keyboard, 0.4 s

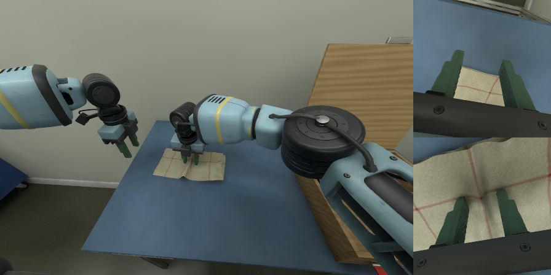R -63 435 346, 0 100 1, 99 0 -17, 35. L -262 350 331, 0 100 -1, 9 1 100, 44. Base. Head 5 42. Camera 449, 0 67 74, 100 0 0

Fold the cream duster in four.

R> x13
